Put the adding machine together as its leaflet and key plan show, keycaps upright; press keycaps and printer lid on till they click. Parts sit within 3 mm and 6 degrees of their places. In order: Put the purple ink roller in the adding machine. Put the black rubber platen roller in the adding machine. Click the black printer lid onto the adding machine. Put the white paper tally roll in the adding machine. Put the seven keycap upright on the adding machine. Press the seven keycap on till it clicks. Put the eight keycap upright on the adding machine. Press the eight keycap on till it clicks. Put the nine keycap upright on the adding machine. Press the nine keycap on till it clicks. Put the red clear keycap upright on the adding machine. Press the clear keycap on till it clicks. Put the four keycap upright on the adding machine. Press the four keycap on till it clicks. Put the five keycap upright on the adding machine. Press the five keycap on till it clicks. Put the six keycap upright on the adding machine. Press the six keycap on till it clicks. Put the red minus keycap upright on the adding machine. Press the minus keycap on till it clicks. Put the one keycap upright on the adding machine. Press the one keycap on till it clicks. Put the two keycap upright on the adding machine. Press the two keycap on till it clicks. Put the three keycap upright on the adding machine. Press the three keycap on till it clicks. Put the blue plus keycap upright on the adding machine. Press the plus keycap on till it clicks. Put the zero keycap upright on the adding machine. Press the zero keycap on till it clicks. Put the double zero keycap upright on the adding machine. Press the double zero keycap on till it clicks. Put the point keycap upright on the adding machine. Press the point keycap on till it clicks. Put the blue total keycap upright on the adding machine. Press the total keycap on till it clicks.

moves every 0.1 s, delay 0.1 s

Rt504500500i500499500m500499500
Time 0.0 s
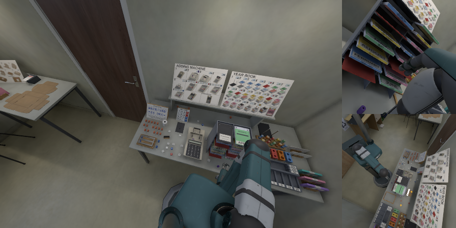C554 R588730288526588540556453568096t515488623i521606624m504606625e599634295

Rt520511500i500498500m500484500
Rt519520502i501485504m500479501
Rt515537502i502479504m499484502
Rt507536500i502479503m500480498
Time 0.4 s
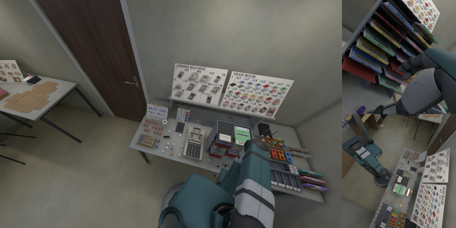C554 R588730288526588540556453568078t532501625i522598626m504590626e599634295

Rt505534497i501479501m500480496
Rt505524496i499479499m500480496
Rt506514496i499479497m500482493
Rt507506497i498480496m501483492
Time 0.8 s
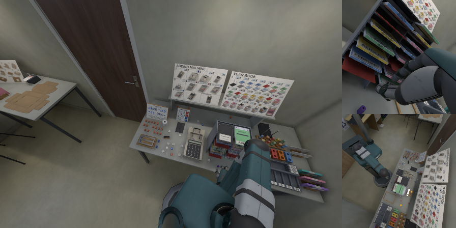C554 R588730288526588540556453568010t540541622i522567628m504565622e599634295

Rt507502497i498482494m501483491
Rt507501498i499487495m501485491
Rt507501498m501487492
Rt507500498i500497499m501488492
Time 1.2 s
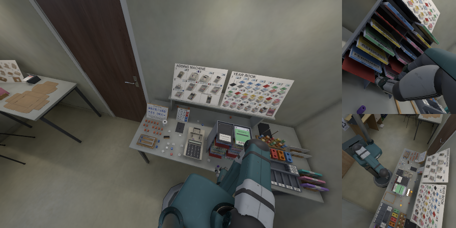C554 R588730288526588540556453568000t549543619i521549621m505546611e599634295

Rt507501498
R501502500501502504500t507501498
R501505500502506511500t507501498
R502509500504511520500t506501497
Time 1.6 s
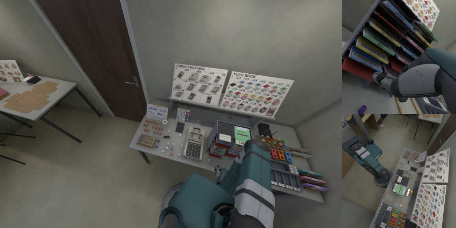C554 R588731288523589540559455567000t556544617i521548622m506538606e599634295

R502512500505516527500t506501497
R502513501506519530500t505501497
R501513501506521531500t503500498
R500513501505522530500
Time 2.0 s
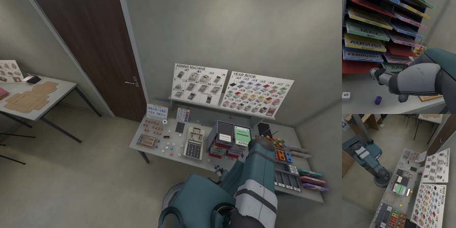C554 R587737288496589546589482543000t564545613i521548622m506538606e602629294

R499513501504523530500
R499513502504524529500
R499512503503525529500
R498512503501526528500
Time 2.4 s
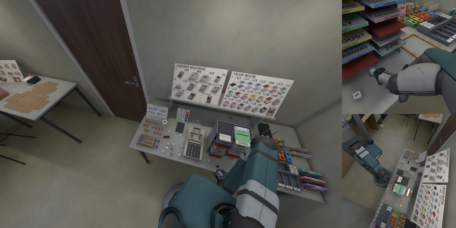C554 R586741290479581556598515515000t564545613i521548622m506538606e602626294

R498511503500526527500
R498510504499527526500
R498509505498529525500
R498509505497530523500
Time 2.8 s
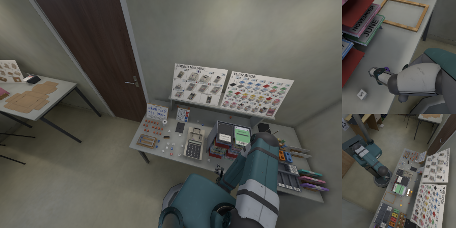C554 R585746292473570566583551479000t564545613i521548622m506538606e600620297

R498508506495530522500
R499508508493531520500
R499507509491532519500
R500507509490531516500
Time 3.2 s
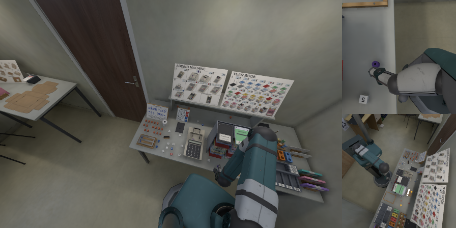C554 R584750295485569571542570441000t564545613i521548622m506538606e593612301

R500507509489531514500
R500507509490527510500
R501506508491522507500
R501504506493516505500
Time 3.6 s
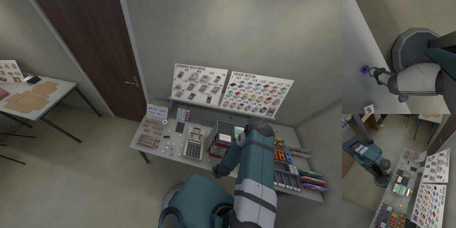C554 R584752298499576565507565425000t564545613i521548621m506538606e589608303

R501502504495511503500
R500502502497506502500
R500501501
R500500500500501500500
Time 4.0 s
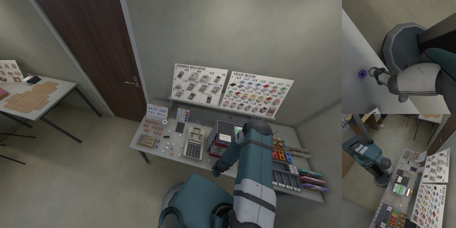C554 R585754300505580560494560420000t564545613i521548621m506538606e587607304

hold
R500500500
hold
R507505504500501500500
R518512509499503500500
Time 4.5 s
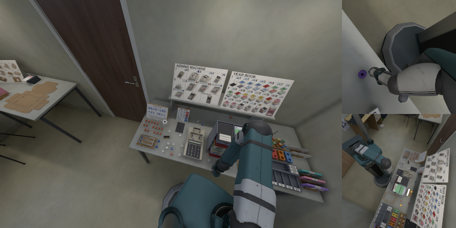C554 R585754300505580560493560421000t564545613i521548621m506538606e588608304

R524519511499505500500
R523524510500506500500
R515523506
R507519503
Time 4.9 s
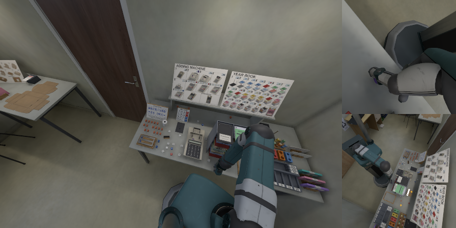C554 R593761303508580559488560421000t564545613i521548621m506538606e592613302

R502512500
hold
hold
hold
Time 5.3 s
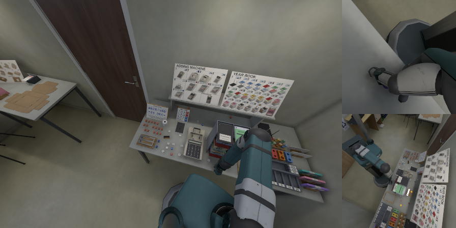C554 R595766304509580559488560421000t564545613i521548621m506538606e593619301

Rt498501501
R500500500500501500500t496504500
hold
Rt497503500
Rt497502501
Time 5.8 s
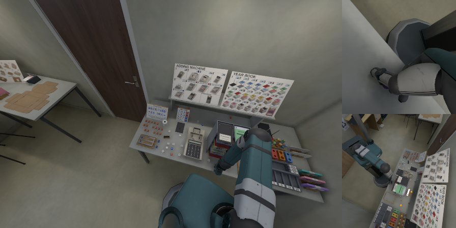C554 R595766304510580559487560421000t560548613i521548621m506538606e593619301

Rt497501501
hold
Rt497500501
hold
Rt497500501
hold
Rt497500501
hold
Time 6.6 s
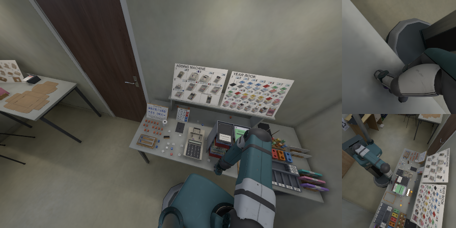C554 R595766304510580559487560421000t553549616i521548621m506538606e593619301

Rt497499501
hold
Rt497499501
hold
Rt497500501
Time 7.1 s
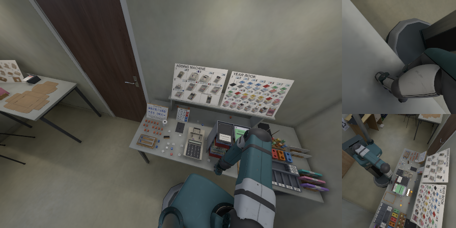C554 R595766304510580559487560421000t551548617i521548621m506538606e593619301

hold
Rt498501501
hold
R500497500500499500500
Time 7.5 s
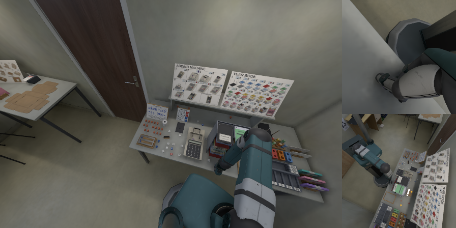C554 R595766304510580559487560421000t550548617i521548621m506538606e593619301

R499485499500495500500
R498470497500489500500
R498453494500479500500
R498442492500470500500
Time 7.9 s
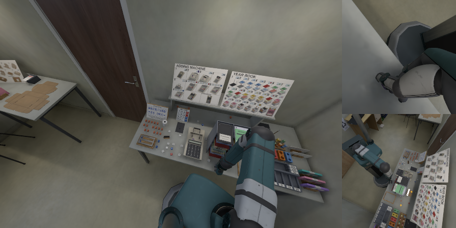C554 R594758303503580560496560420000t550548618i521548622m506538606e594608300

R497436491500465500500
R497435491500464500500
R498435492500464500500
R498435493500464500500
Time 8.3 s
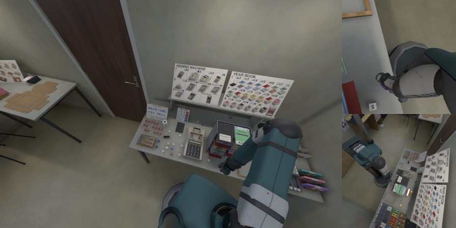C554 R592731299475580555534560428000t549549618i521548622m506538606e594581292

R499434493500464500500
R499434494500463500500
R500434494499462500500
R500434495499462500500
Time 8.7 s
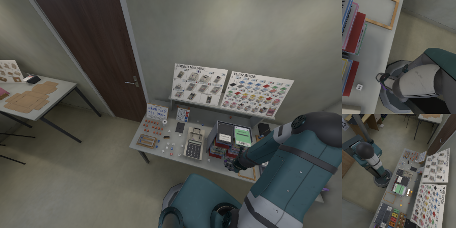C554 R591704296451580535565560454000t549549618i521548622m506538606e586555275

R500436496499462500500
R500439497499464500500
R500448499499469500500
R500460500499475500500
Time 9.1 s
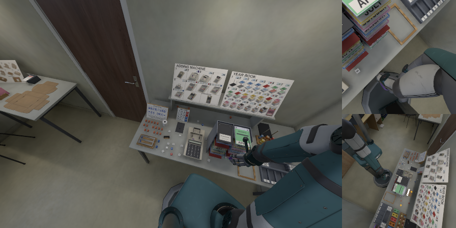C554 R590679293440580507580560492000t549549618i521548622m506538606e573539257

R501477501499485500500
hold
R501499500
R500500500
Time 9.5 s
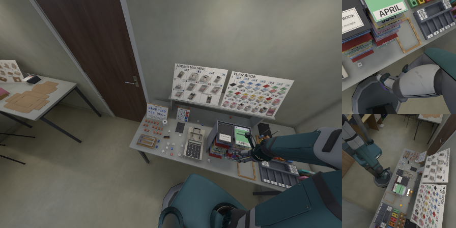C554 R590671292440580496580560506000t549549618i521548622m506538606e569536253

R500500500500500500500
B500500496
R500500500 B500500489
B500500479
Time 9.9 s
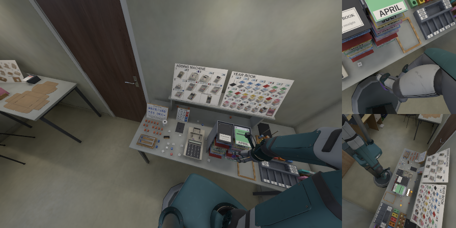C554 R590671292440580496580560506000t549549618i521548622m506538606e570536253

B500500470
B500500462
R501500499 B500500455
B500500448
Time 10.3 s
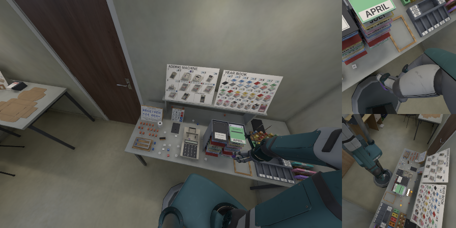C554 R590671292440580496580560506000t549549618i521548622m506538606e570536252

B500500441
B500500435
B500500429
B500500424
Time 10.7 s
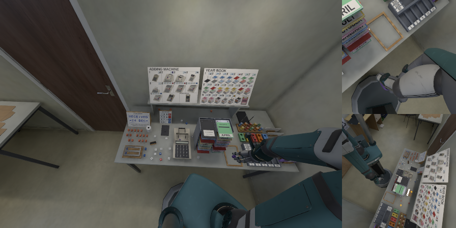C554 R591671292440580496580560506000t549549618i521548622m506538606e570536252

B500500420
B500500417
B500500415
B500500413
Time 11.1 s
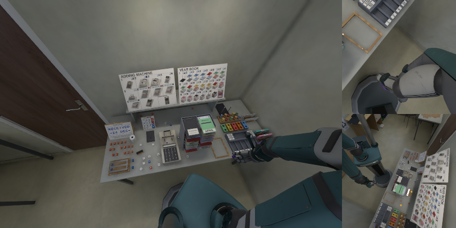C554 R591671292440580496580560506000t549549618i521548622m506538606e571536252

R501500500 B500500412
B500500413
B500500414
B500500416
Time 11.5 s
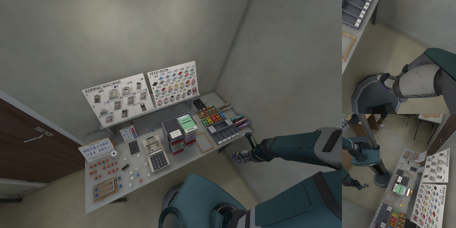C554 R591671292440580496580560506000t549549618i521548622m506538606e571536252

B500500418
B500500423
B500500427
B500500432
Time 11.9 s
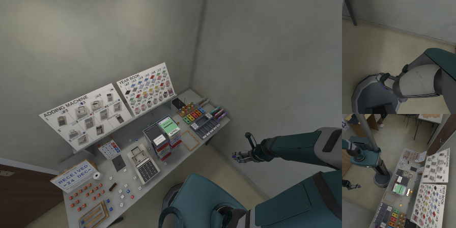C554 R591671292440580496580560506000t549549618i521548622m506538606e570537252

R499500500 B500500438
B500500445
B500500452
B500500460
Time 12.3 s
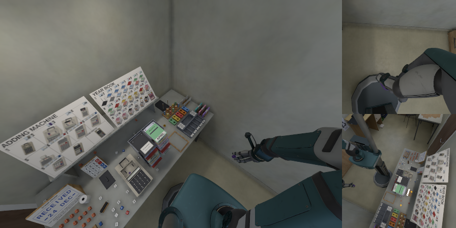C554 R591671292440580496580560506000t549549618i521548622m506538606e570536252

B500500468
B500500476
B500500484
R499500501
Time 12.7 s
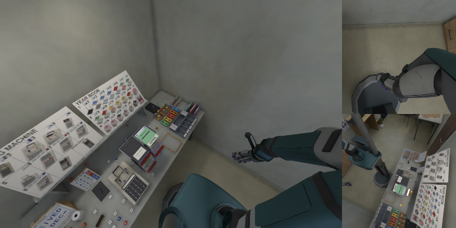C554 R591671292440580496580560506000t549549618i521548622m506538606e570536253

B495500498
B485500500
R499499498 B473500501
B461500501
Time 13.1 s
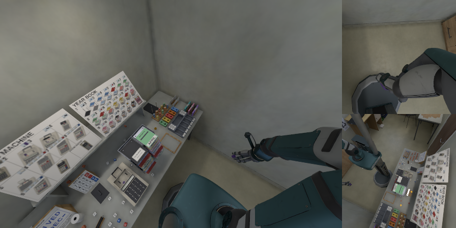C554 R590671292440580495580560506000t549549618i521548622m506538606e567536251

B451500500
B443500500
B437500500
B433500500
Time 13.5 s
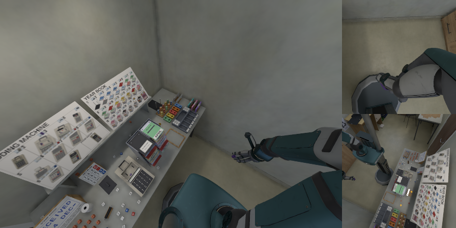C554 R590671292440580496580560506000t549549618i521548622m506538606e569536253

B431500500
B431500500
B434500500
B439500500
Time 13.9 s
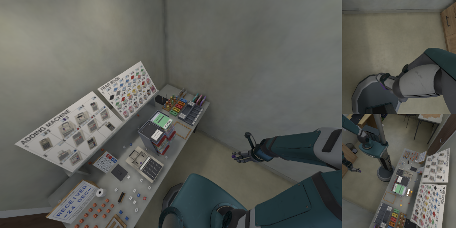C554 R590671292440580496580560506000t549549618i521548622m506538606e567536250

B446500500
B454500500
B465500500
B477500500
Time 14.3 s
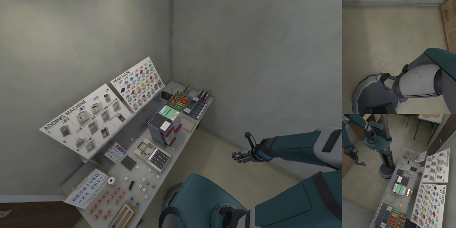C554 R591671293440580496580560506000t549549618i521548622m506538606e569536252

B489500500
B497500503
B501500510
B501500520
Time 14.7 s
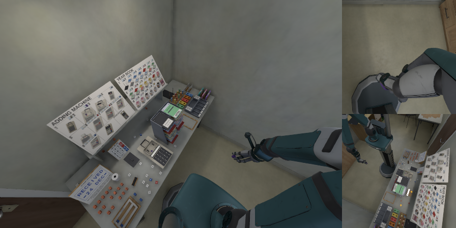C554 R590671292440580496580560506000t549549618i521548622m506538606e569536253

R499500500 B500500530
B500500539
B500500547
B500500555
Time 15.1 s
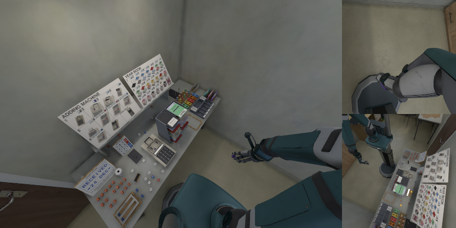C554 R590671293440580496580560506000t549549618i521548622m506538606e570536253

B500500562
R499499500 B500500568
B500500573
R499500500 B500500578
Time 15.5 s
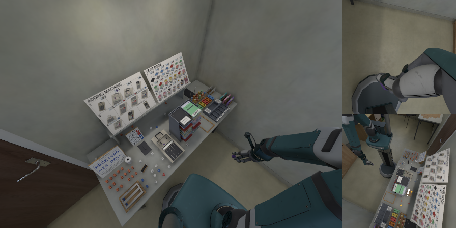C554 R590671293440580496580560506000t549549618i521548622m506538606e568536254

B500500581
B500500584
B500500586
B500500587
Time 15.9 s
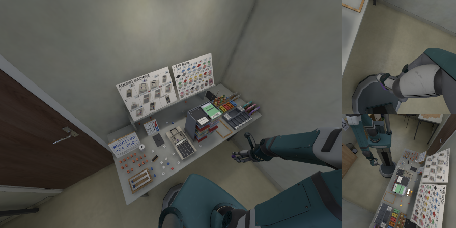C554 R590671293440580496580560506000t549549618i521548622m506538606e568536254

B500500586
B500500584
B500500582
B500500579
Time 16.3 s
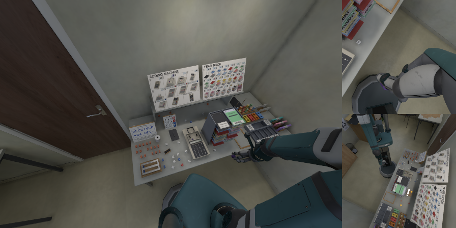C554 R590671293440580496580560506000t549549618i521548622m506538606e569536253

B500500574
B500500569
B500500563
B500500555
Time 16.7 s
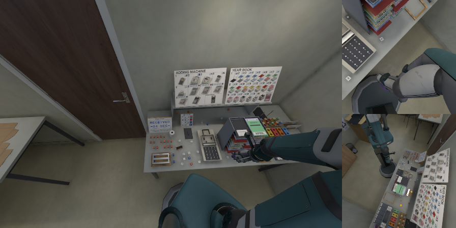C554 R590671293440580496580560506000t549549618i521548622m506538606e569536253

R501500500 B500500547
B500500539
B500500531
B500500522
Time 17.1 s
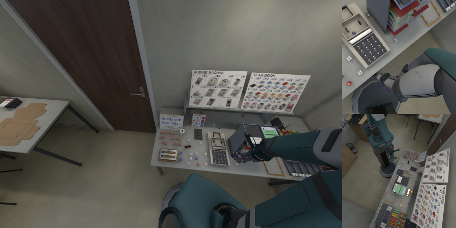C554 R590671293440580496580560506000t549549618i521548622m506538606e569536253

B500500512
R501500499
hold
hold
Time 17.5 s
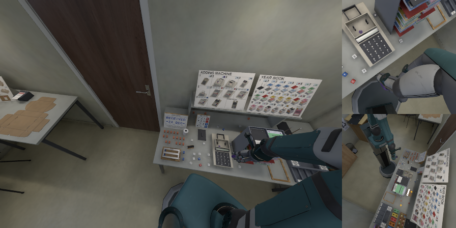C554 R590671292440580496580560506000t549549618i521548622m506538606e570536253

hold
hold
R500501500
R500504500e500504500
R500509500e500509500
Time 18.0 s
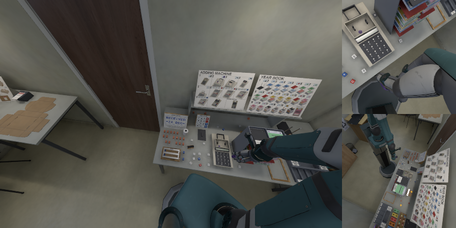C554 R590671292440580496580560506000t549549618i521548622m506538606e570537253

R500514500e499515499
R500519500e500519500
R500524500e502522502
R500527500e503524504
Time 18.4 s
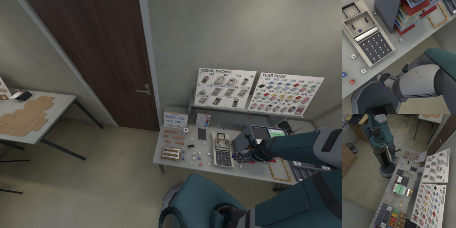C554 R590671292440580496580560506000t549549618i521548622m506538606e570537253

R500525500e502524502
R500522500e500522500
R500521500e500521500
R500522500e500521501
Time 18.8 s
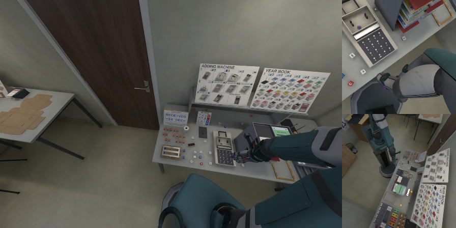C554 R590672292440580496580560506000t549549618i521548622m506538606e570537254

R500521500e500521500
R500520500e499520499
R500520500e500521499
R500521500e499521499
